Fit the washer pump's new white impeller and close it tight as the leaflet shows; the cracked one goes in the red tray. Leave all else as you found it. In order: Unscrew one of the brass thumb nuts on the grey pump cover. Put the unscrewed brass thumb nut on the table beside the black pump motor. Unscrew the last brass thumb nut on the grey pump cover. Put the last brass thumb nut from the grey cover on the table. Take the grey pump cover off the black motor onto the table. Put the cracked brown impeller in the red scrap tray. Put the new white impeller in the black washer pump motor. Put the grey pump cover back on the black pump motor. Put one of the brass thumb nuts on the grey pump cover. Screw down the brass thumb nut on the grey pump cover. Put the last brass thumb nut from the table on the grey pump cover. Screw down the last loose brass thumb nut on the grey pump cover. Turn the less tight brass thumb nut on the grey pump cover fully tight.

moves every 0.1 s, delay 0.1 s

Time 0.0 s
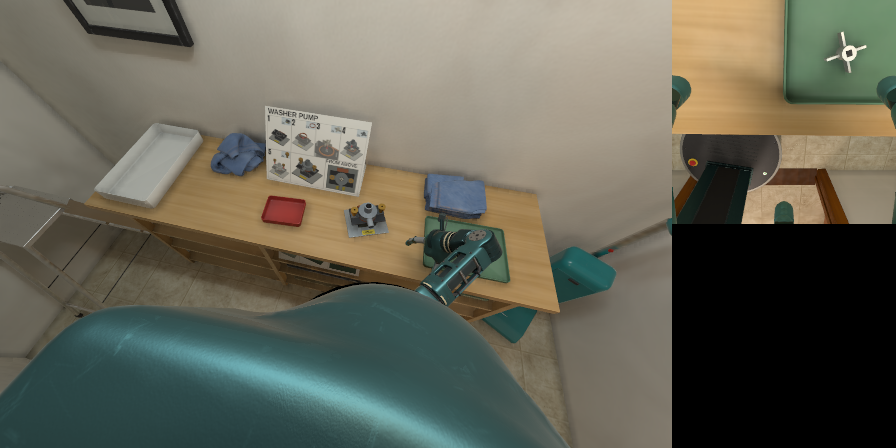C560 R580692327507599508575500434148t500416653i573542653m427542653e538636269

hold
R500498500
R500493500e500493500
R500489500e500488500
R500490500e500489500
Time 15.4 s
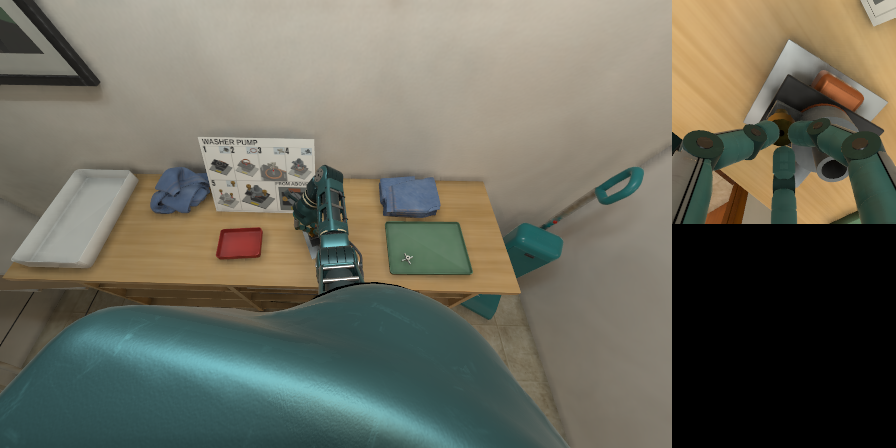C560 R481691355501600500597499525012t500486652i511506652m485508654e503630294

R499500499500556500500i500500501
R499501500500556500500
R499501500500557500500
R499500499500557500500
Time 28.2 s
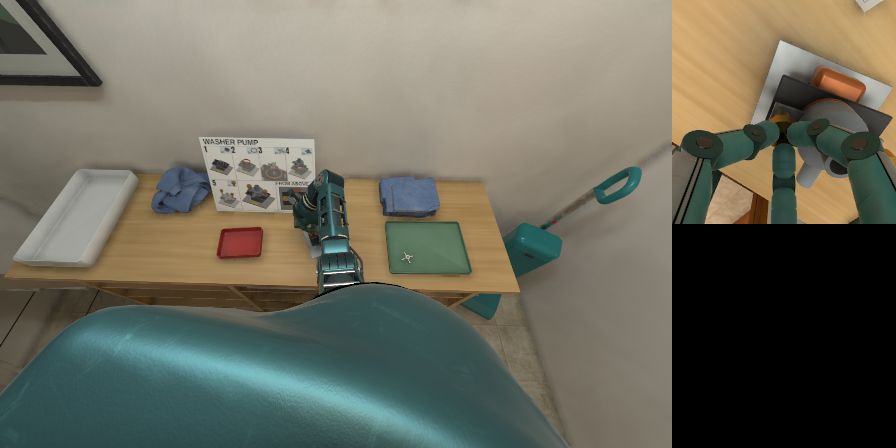C560 R480692357500600501596500529008t500486652i510506651m490506651e503631294

R500495499498489500500i503502503m496502503
R500495499499520500500t500501500m496502503
R500496499500543500500i501501500m498501500
R501498497500554500500m501500499
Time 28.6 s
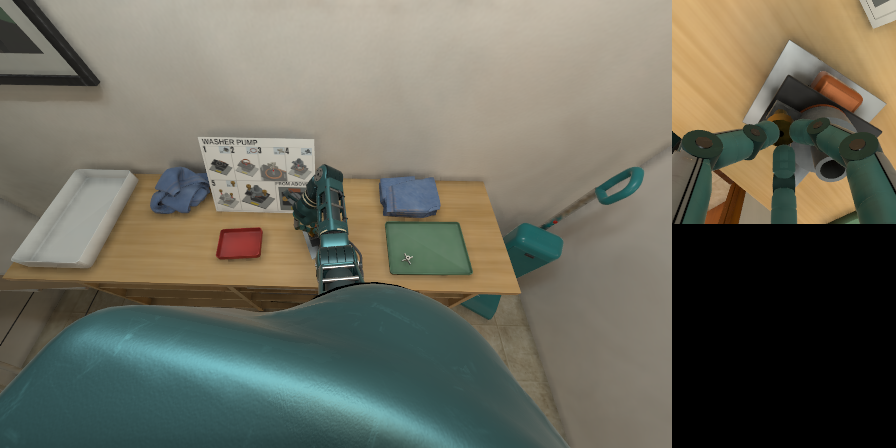C560 R481691355501600500596500527012t500487652i512507654m487508654e502628295

R500499498500556501500
R499501499500557501500i499500499
R499501500500557500500
R499500500500556499500
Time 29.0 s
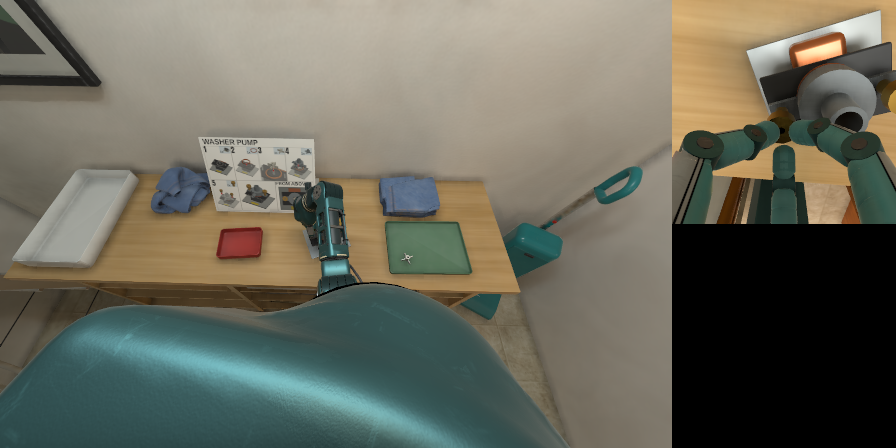C560 R481691355500600499585500447011t500487652i512507653m488507653e503637283

R499501500501553500500
R499506500501533500500
R499511500501508500500
R500510499500480499500
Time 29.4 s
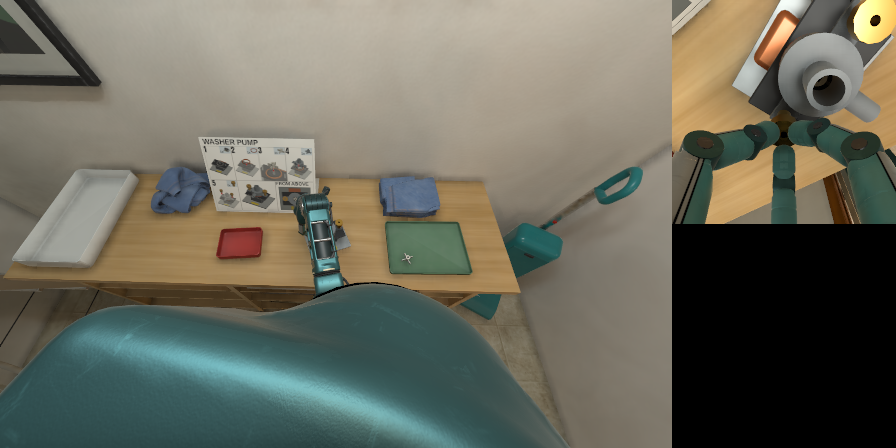C560 R481692356499600500541500409011t500487652i511507652m488507653e501640275

R501509499499458499500
R501509500499446500500
R501509500499443500500
R501509500499442500500
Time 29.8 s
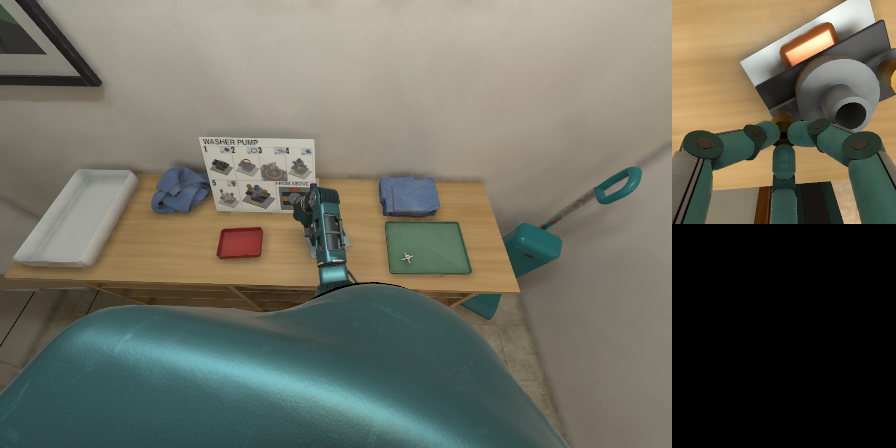C560 R480692356500600500585500447009t500487652i511506652m489506652e502638280

R501509500499441500500i501501501
R501508500499441501500i501501502
R501508500499444501500
R501502500498463501500i502501502m498501502
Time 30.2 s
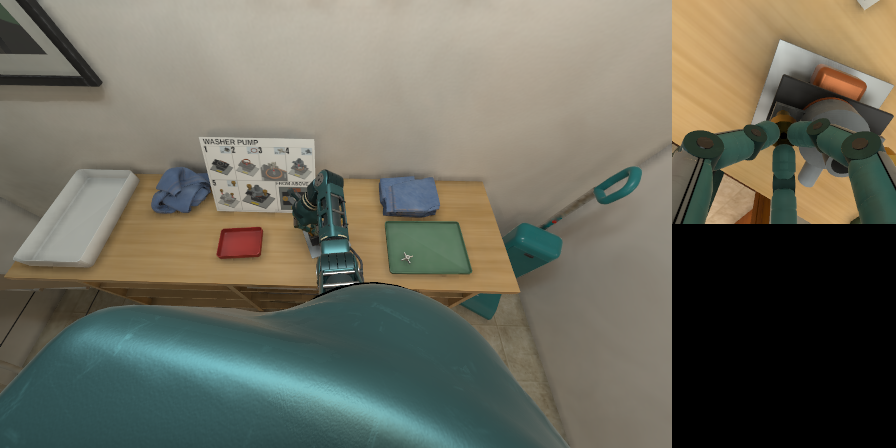C560 R480692356501600501596499527008t500487652i510506651m490506651e502631294

R501496499498488501500
R501495499499518501500i503502502m497502502
R501496499500541500500i501501501m499501501
R500498498500553500500i500500499m501500500
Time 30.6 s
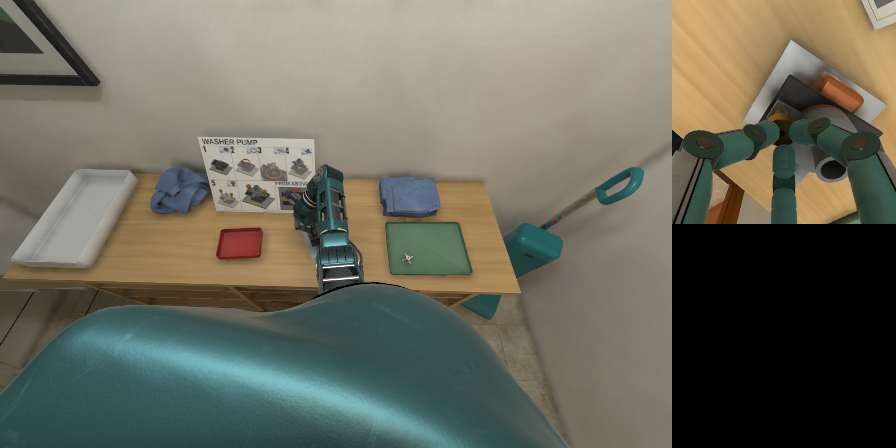C560 R481691355500600500596500529012t500486652i512507653m488507653e502628295

R500499498500556500500
R499500499500557500500
R499500500500557500500
R499500500500556500500m500500499
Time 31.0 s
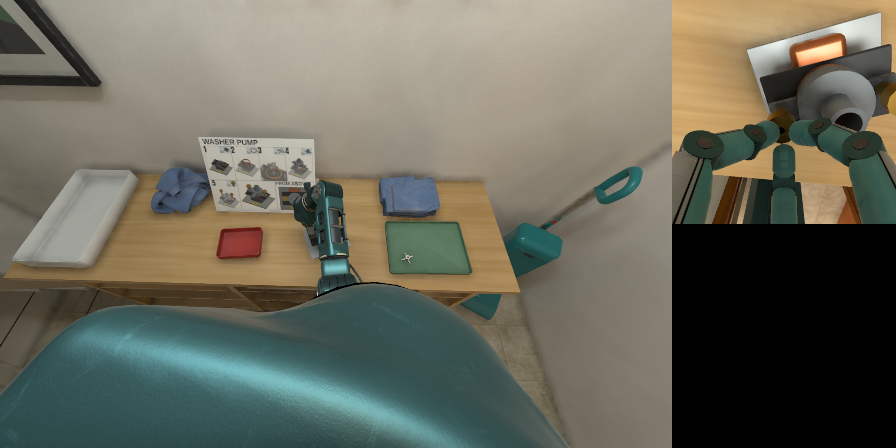C560 R481691355500600499586499449011t500487652i512507652m488507653e503637283

R499501500501554500500
R499506500501535500500
R499511500501512500500
R500511499500483499500
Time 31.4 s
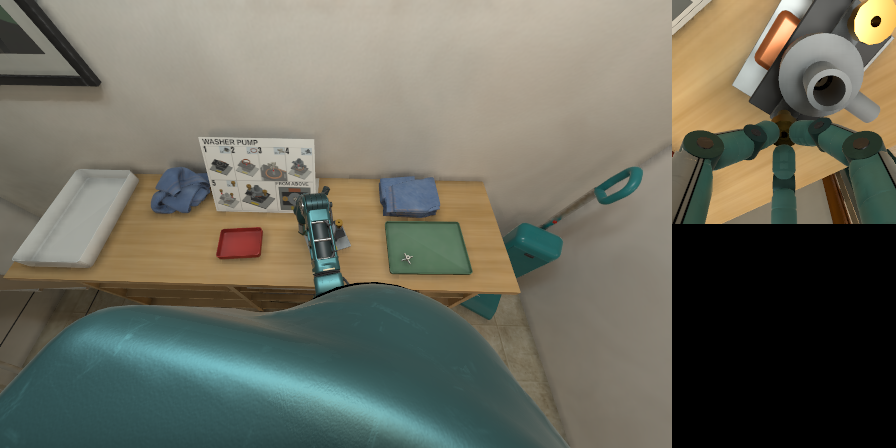C560 R480692356499600500540500408011t500487652i512507652m488507652e501640275

R500509499499459499500i500500501m500500501
R501508499499446500500
R501508500499443500500
R501508500499442500500m498501502
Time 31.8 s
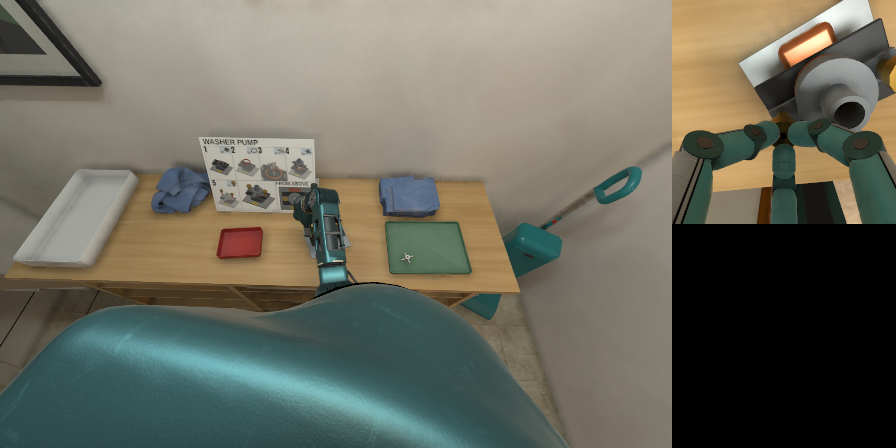C560 R480692356500600500584500445009t500487652i511506651m490506651e502639280

R501508500499442501500i501501502
R501508499499442501500
R501508499499443501500
R500508499498460501500i502501503m497502503
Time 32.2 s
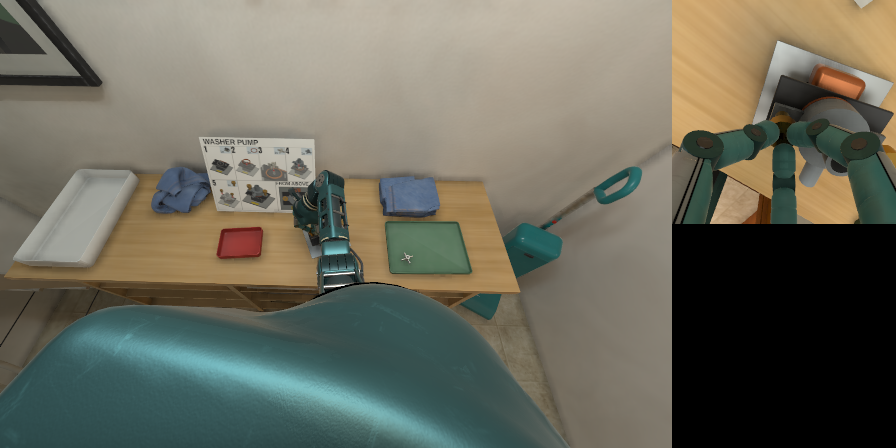C560 R480692357500600501597499525008t500486652i510506651m490506651e503631293

Rm496502503
R501508498498496500500i503502503
Rm496503503
R501508498i504502503m495503503
R501503498i505503503
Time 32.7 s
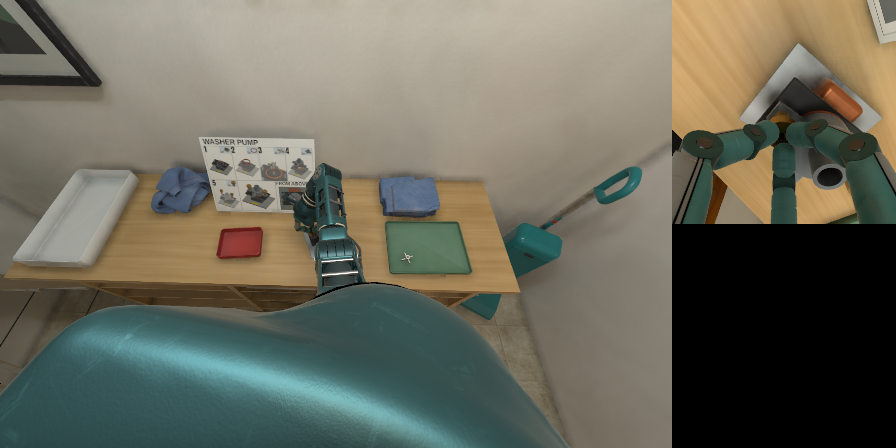C560 R480692357500600501588500548008t500486653i510506652m490506652e502626300

R501497498499501500500t500501500m494503503
R501496499499518500500
R501497500500540500500i503502501m498501501
R501498499500553500500i499499499m502499499
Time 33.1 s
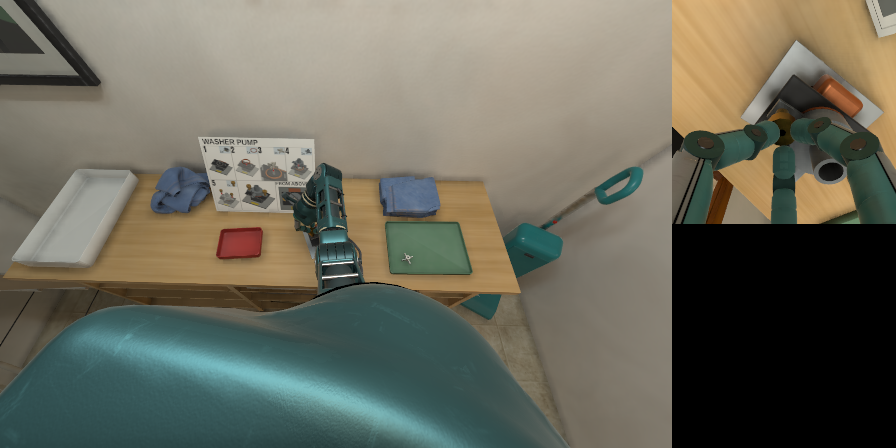C560 R480691355500600500592500538014t500487653i514508654m486508654e502628296

R500499498500556501500i498499498m503498498
R499499498500556500500
R499500499500556500500i498499499
R499501500500556500500
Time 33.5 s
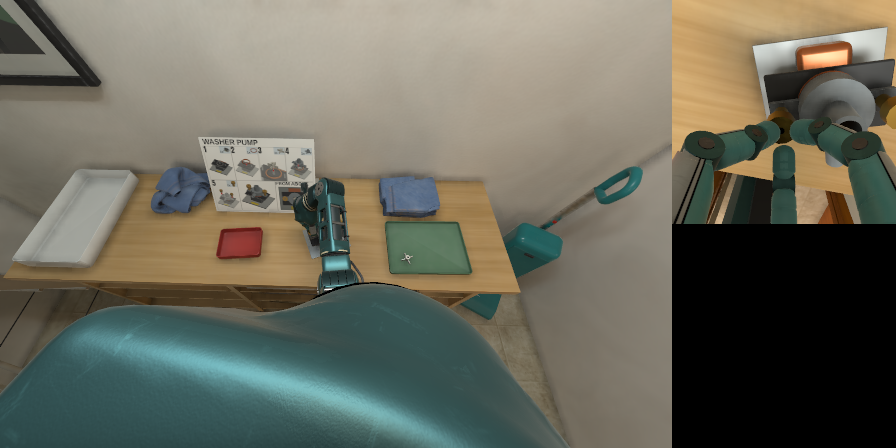C560 R481690355500600499592499460011t500487653i512507653m488507653e503637284

R499501500501555500500
R499505500501538500500
R499511500
R500511499500485499500
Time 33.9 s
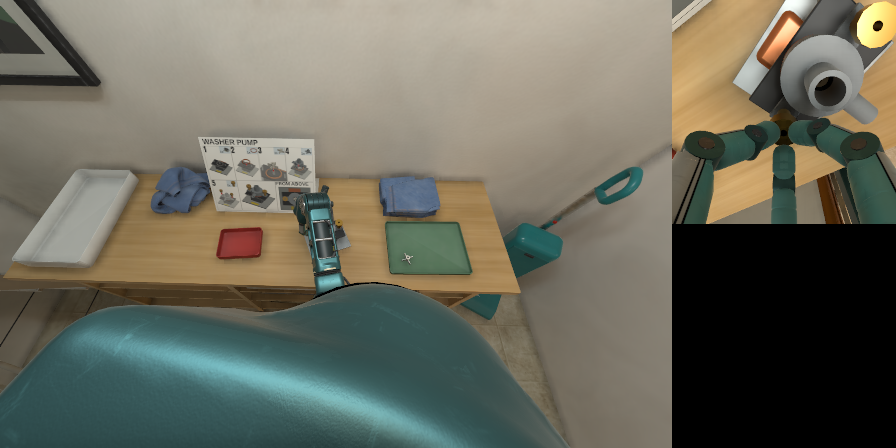C560 R480691355499600500542500409010t500487653i511507653m488507653e501640275

R500509499500461499500
R500509500499447500500
R500509500499443500500i501501501
R501509500499442500500
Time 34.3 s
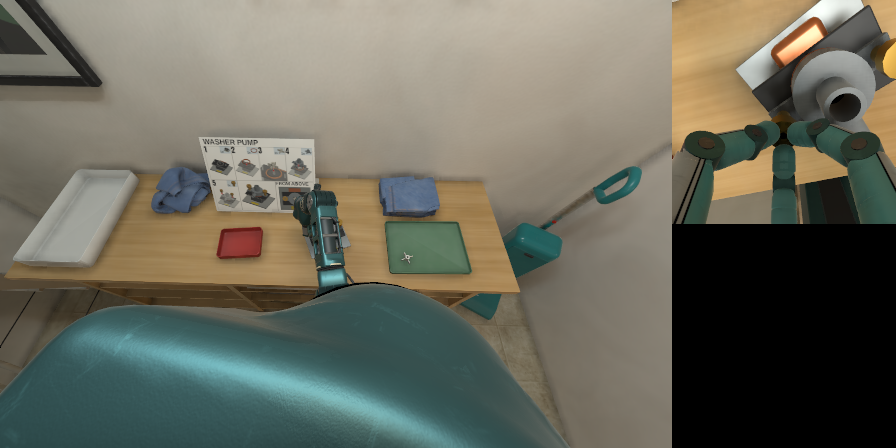C560 R480692356500600501569500428009t500487653i511506652m489506652e502639280

R501509499499441500500
R501508499499441501500i502501502m499501502
R501508499498442501500
R501503499498459501500i503502502
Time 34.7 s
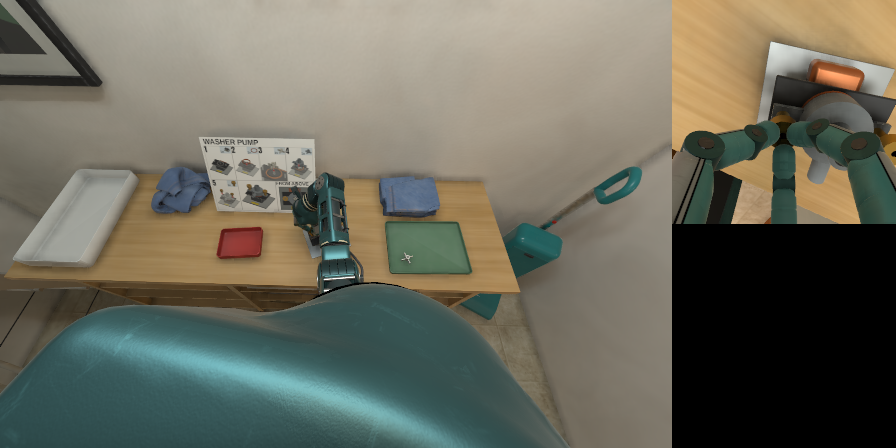C560 R480692356500600501599499513009t500487653i510506651m489506651e503631293

R501497499498482500500t500500499m498501502
R501495500499511500500m497502502
R500496500500538500500
R500498498500552500500i499500500m499500500
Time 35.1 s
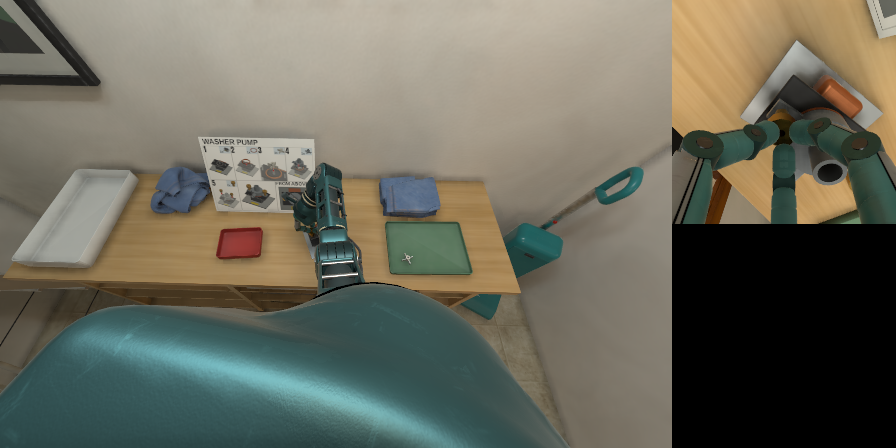C560 R481691355500600500592500540011t500487652i513507653m488507653e502628296

R500498497500556501500t500500501i499499499m501500499
R500499499500556501500
R499501500500556500500
R499501500500557499500
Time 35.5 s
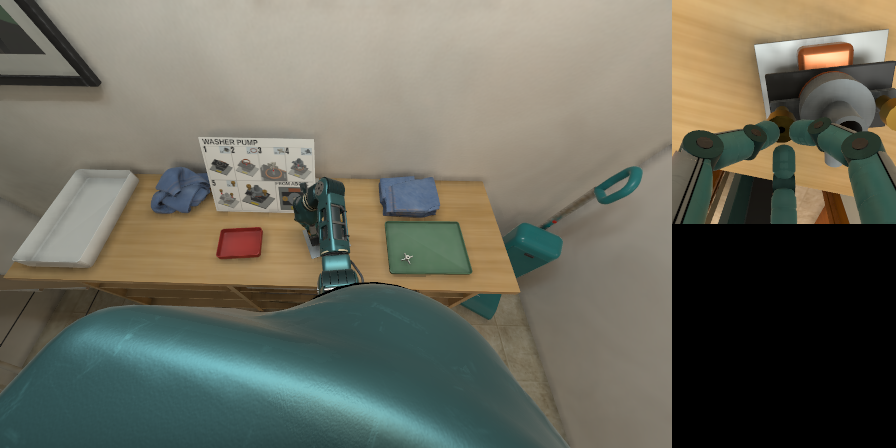C560 R481690356500600499593500462011t500487653i512507653m488507653e503637284

R499500500500556499500
R499504500501540500500
R499511499
R500512499500488500500
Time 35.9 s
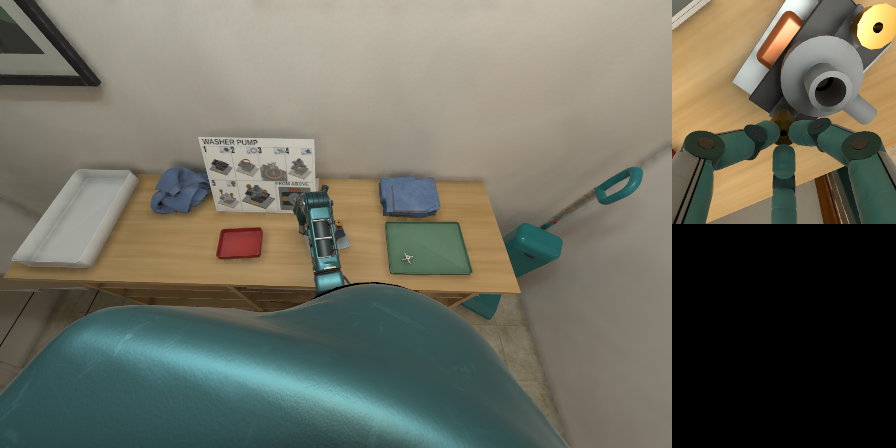C560 R481691355499600499542500409010t500487653i512507652m488507652e501640275

R500509499500463500500
R501509499499448499500i500500501
R501508500499443499500
R501508500499442500500m499501502
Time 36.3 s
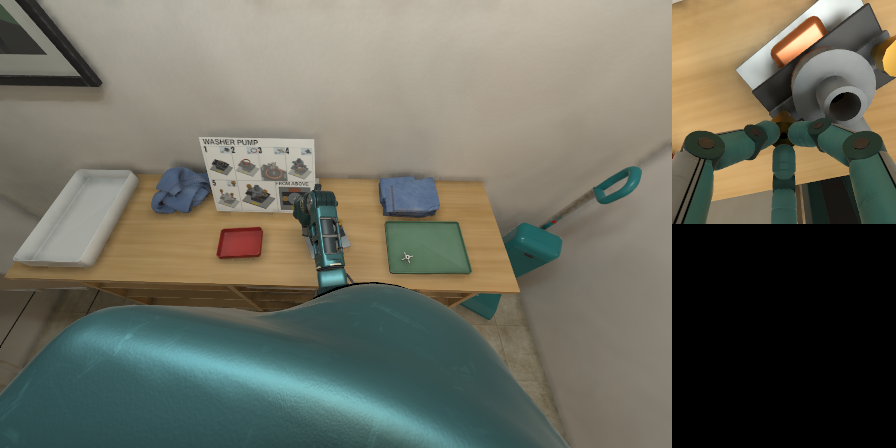C560 R480692356500600500575500434009t500487653i511506651m489506651e502639280

R501508500499442501500i501501502
R501508500499442501500m498501502
R501508500499442501500
R501504499498456501500t500500499i502501502
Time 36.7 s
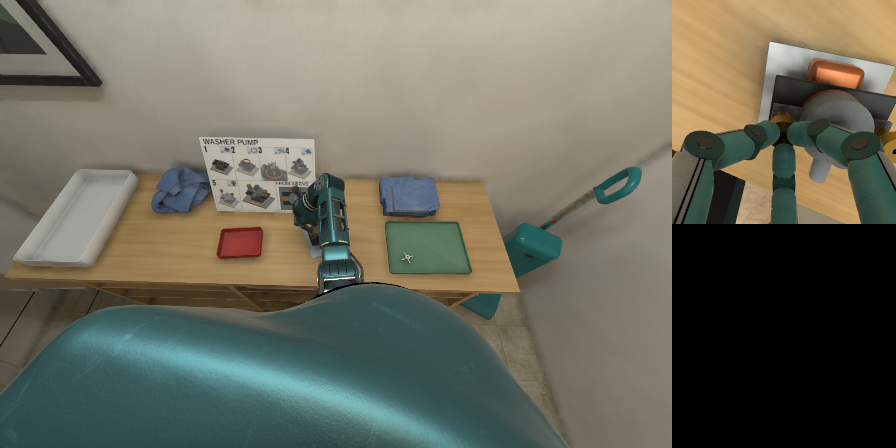C560 R480692357500600501600500500009t500487653i511506652m490506651e503632293

R501497499498479500500m497502502
R501495499498508500500i503502502m496502503
R500496499499535500500
R500498498500551500500i500500499m500500499
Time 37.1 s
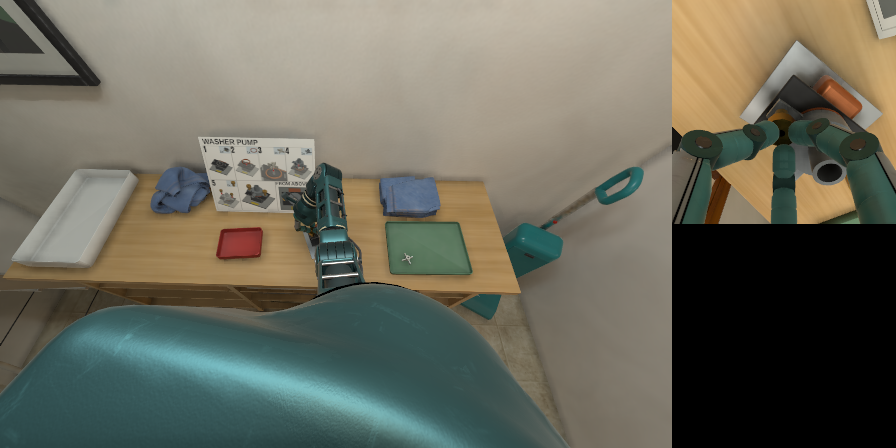C560 R481691355500600500591500541011t500486652i512507653m488507653e502627296

R500498498501556500500
R500499499500557500500
R499500500500557500500t500500501m501500500
R499501500500556500500
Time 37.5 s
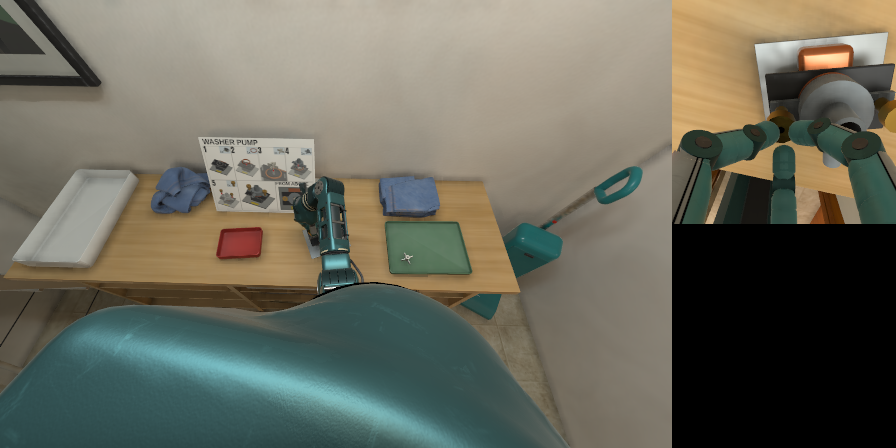C560 R481690356500600499597499474011t500487652i512507652m488507652e503636284

R499501500501556500500
R499504500501542500500
R499510499501520500500
R500511499500491499500
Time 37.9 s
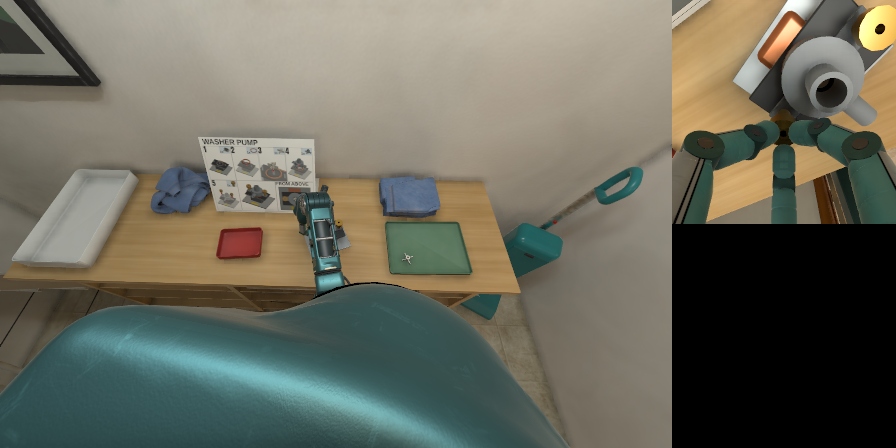C560 R480691355499600499543500410011t500487653i512507652m488507653e501640275

R500509499500465499500
R501509499499449499500i500500501
R501509500499443500500
R502509500499442500500m498501501
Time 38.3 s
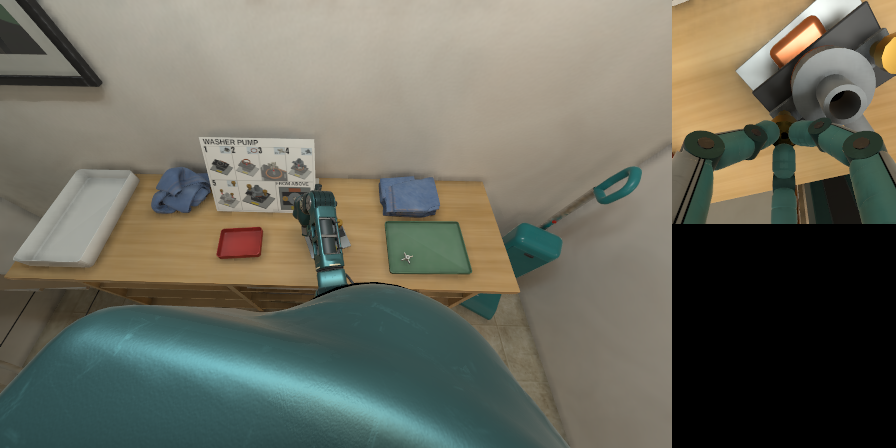C560 R480692356500600501566500425009t500487653i512507652m490506652e502639280

R502509500499442501500
R501508499499442501500m498501502
R501508499498441500500i501501502m497502502
R501508499498454500500i502501502
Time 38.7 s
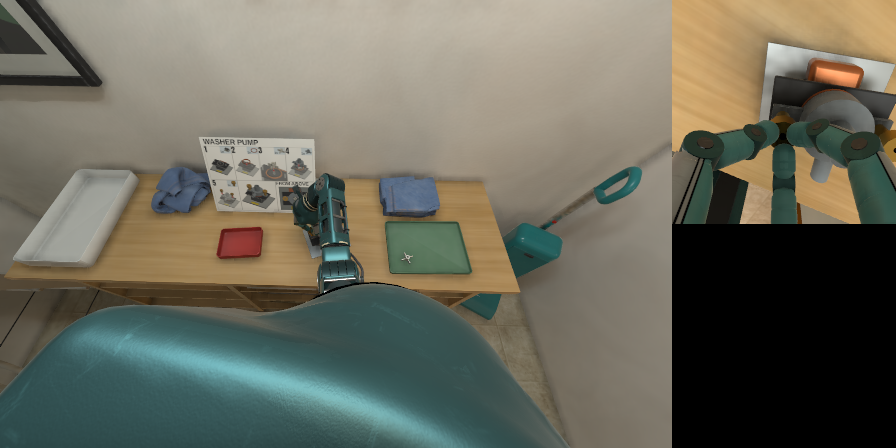C560 R480692357500600501600500498008t500486653i510506651m490506651e503632292

R501508499498477501500m496502503
Rt500501499i503502503
R501508498499498500500
Ri504502503m495503503
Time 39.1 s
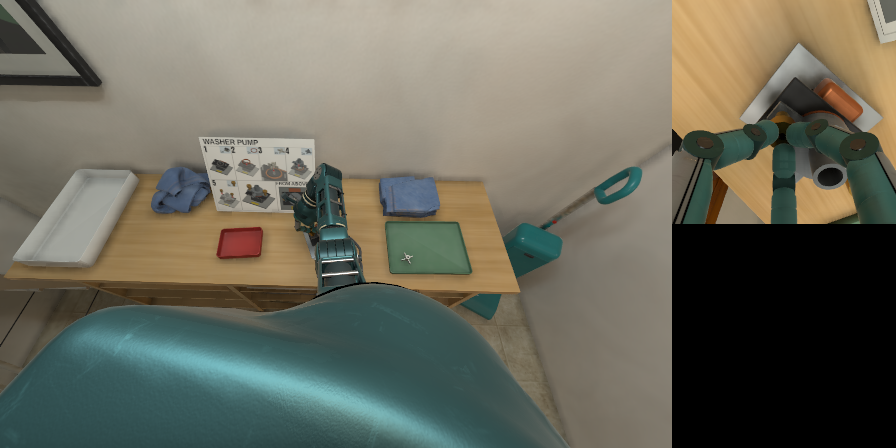C560 R480692356499600501588500548008t500486653i510506651m490506651e502626300

Rm495503503
R501505499t500501500i505503503
R501498499m494503504
R501495499499512500500m494504504
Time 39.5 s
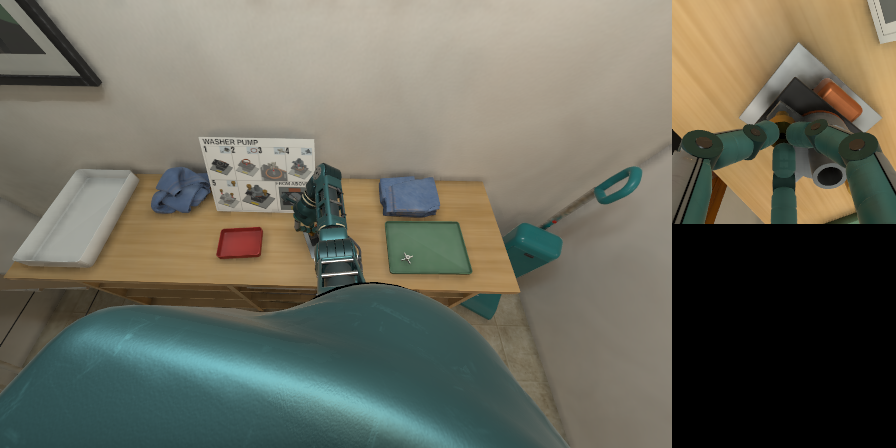C560 R480692356500600501588500548008t500486652i510506652m490506652e502626299

R501496499499534500500
R501498499500550500500i499499499m501499498
R500499498500556500500t500499500i498499498m503498497
R499500498500557500500i498499498
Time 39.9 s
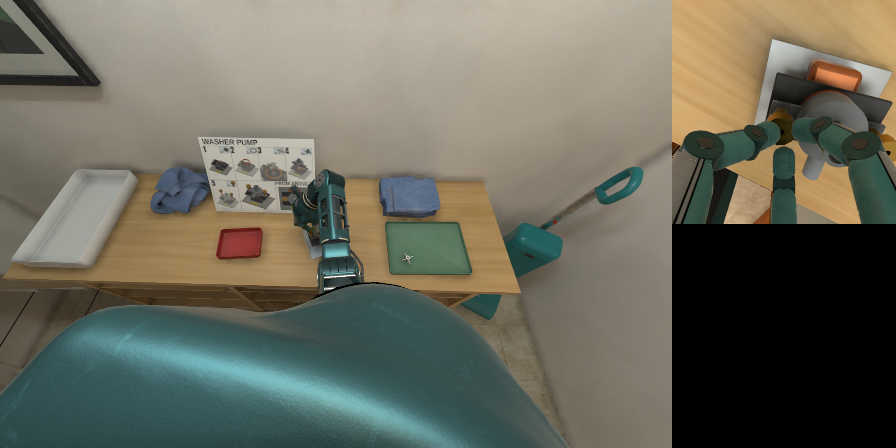C560 R481690355501600499600499497014t500487652i514508654m486508654e503632291

R499500499500556500500m502499499
R499500500501556500500
R499500500501556500500
R499504500501544500500
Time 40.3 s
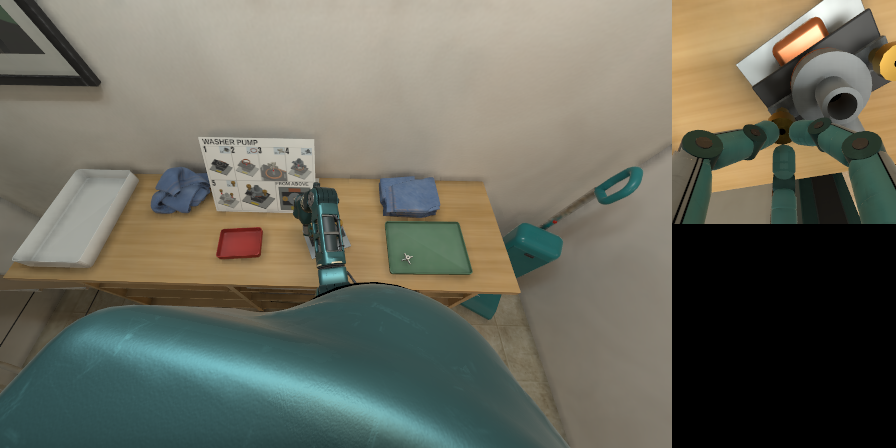C560 R481690355500600499564499423011t500486652i512507652m488507652e502639278

R499510500501522500500
R500512499500494500500
R501509499499467499500
R501509499499450499500i500500501
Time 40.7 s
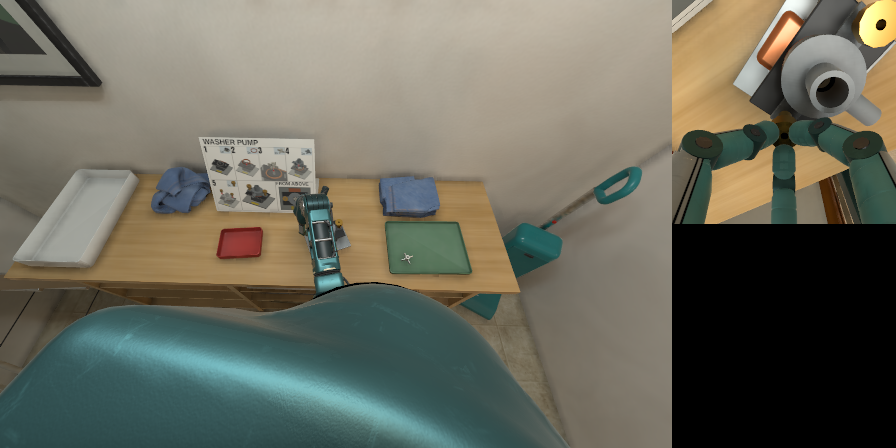C560 R480692356499600501544501410010t500486652i512507652m489506652e501640276

R501508500499444500500
R501508500499443501500m498501502
R501508499499442501500
R500508499499441501500
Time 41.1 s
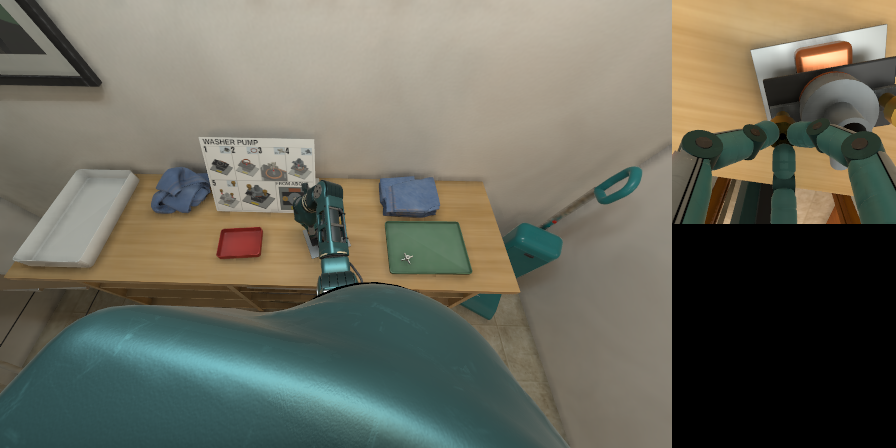C560 R480692356500600500597500475009t500486652i511506651m490506651e503636285

R501508499499441501500i502501502
R500505499498452501500i502501503m496502503
R500498499498475500500
R501495499498502500500i503502503m495503503
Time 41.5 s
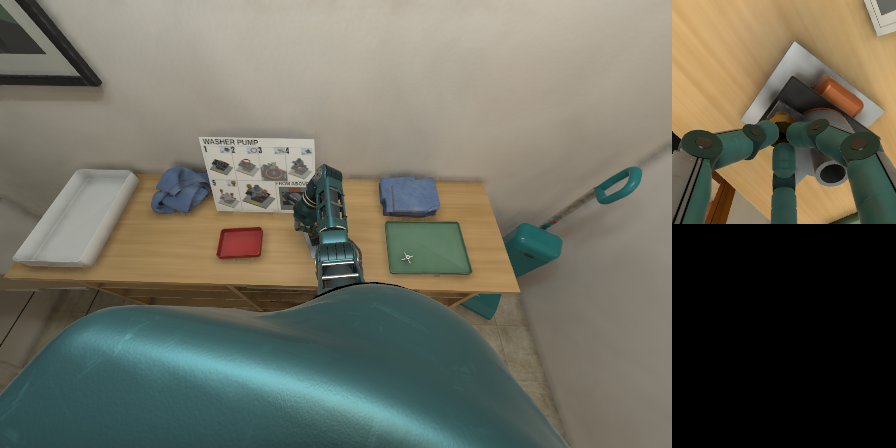C560 R480692356500600501589500546008t500486652i510506652m490506652e502627298

R501496499499530501500
R500497499500549501500i501500500m500500499
R500498498500556500500i499500499m502499499
R500499498500557500500
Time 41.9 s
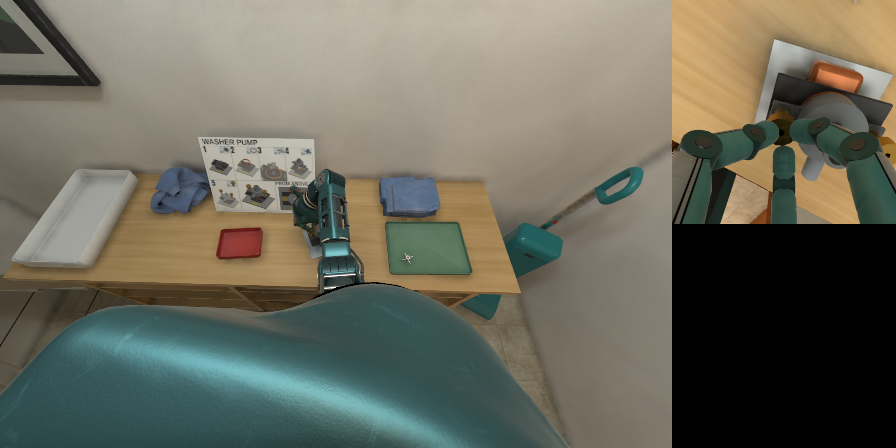C560 R481690355500600499600500499013t500486652i512507654m487508653e503632292

R499500499500556500500
R499501500500556500500i500500499
R499501500501557500500
R499503500501546500500
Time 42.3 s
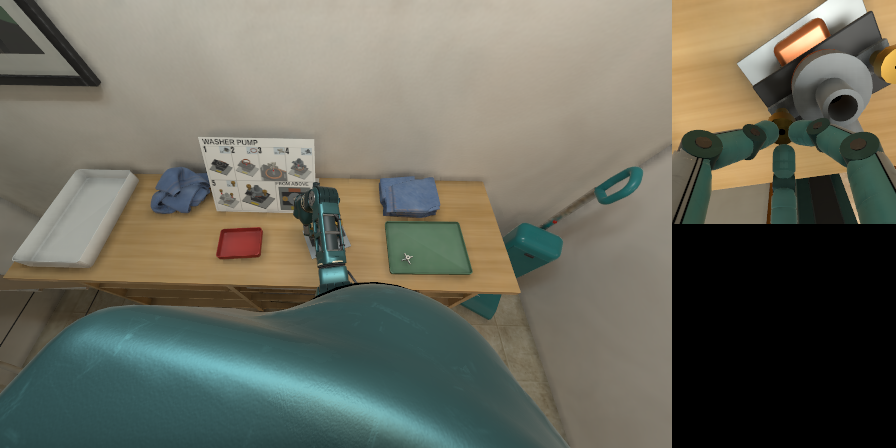C560 R481690355499600499566499425011t500486652i511507653m488507653e502639279

R499509499501524500500
R500512499500497499500
R501509499499470499500
R501509499499452499500
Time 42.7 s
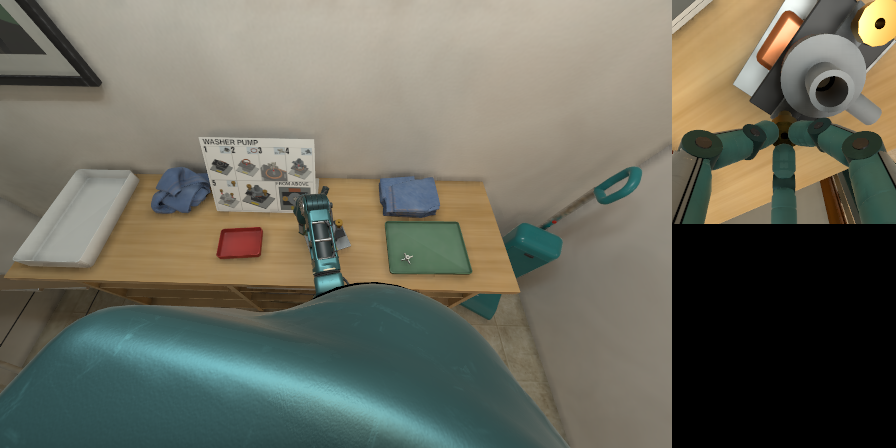C560 R480692356499600500549501413010t500486652i512507652m490506652e501640276

R501508500499444500500m498501501
R501508500499442500500i501500501
R501508500499442501500i501500502m497502502
R501508500499442501500
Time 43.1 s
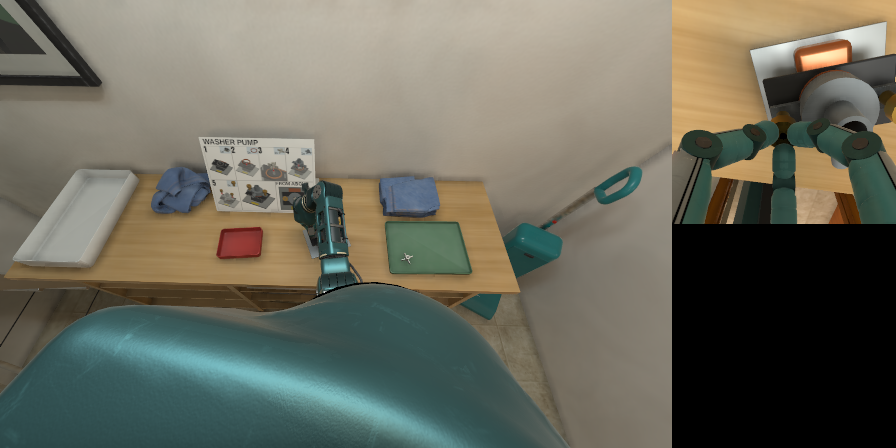C560 R480692356501600500596499474009t500486652i511506651m490506651e503636284

R501508500499442501500
R500505499499450501500i503502503m496502503
R501499498498472501500t500501500
R501495499498499500500i504502503m495503503
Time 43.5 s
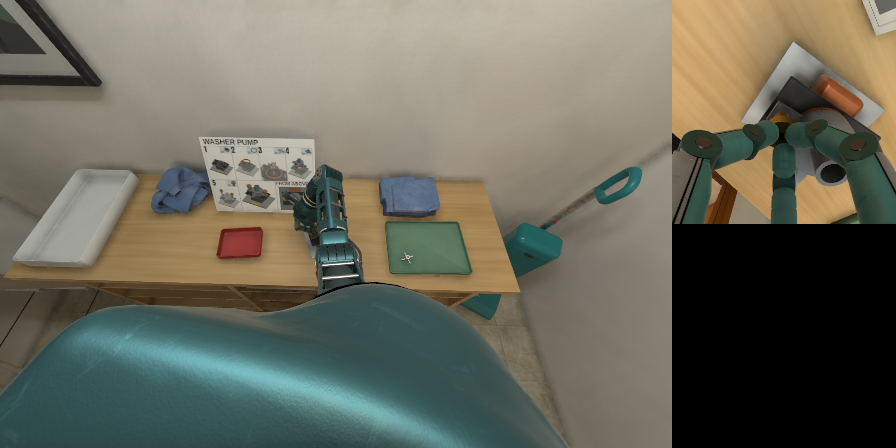C560 R480692356500600501589500545008t500486652i510505652m490506651e502627298

R501495499499528500500i504502502
R500497498500547500500i501501500m499500500
R500499497500555500500i499500499m502499499
R500499499500557500500
